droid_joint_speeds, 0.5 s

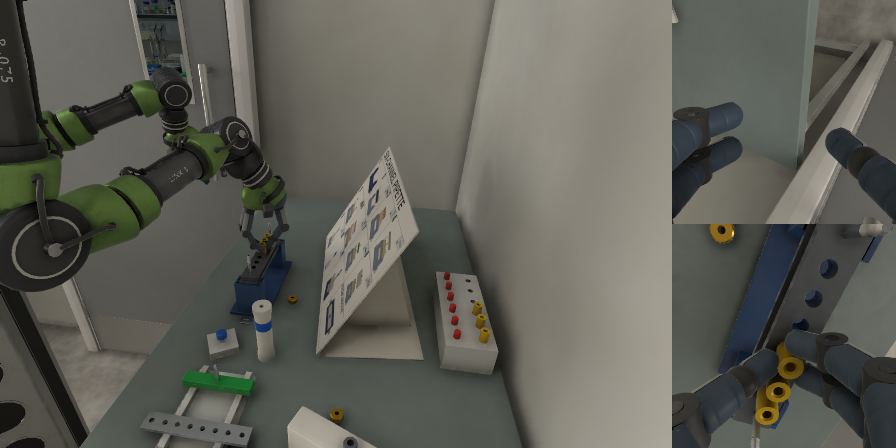R joints -28 -17 117 -25 -74 -134, 371 -106 109, -6 3 -100, -96 28 7, 5, tips 0 -11 146, 12 9 147, -12 12 147. L joints -7 -22 129 -18 -108 -40, 386 199 166, 50 -19 -85, -56 67 -48, 50, tips 0 34 146, 12 -33 147, -12 -33 147. Torso joints 792. Base. Camera 74 -750 533, 53 70 -47, 80 -60 2

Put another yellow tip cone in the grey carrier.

[0.00, 0.01, 0.12, 0.02, -0.12, -0.06, 0.85, 0.000, -0.016, 0.001, 0.000, 0.018, 0.000, 0.000, 0.015, 0.001, 0.00, 0.00, 0.00, 0.00, 0.00, 0.00, 0.60, 0.000, 0.000, 0.000, 0.000, 0.000, 0.000, 0.000, 0.000, 0.000, 0.000, 0.000, 0.000, 0.000]
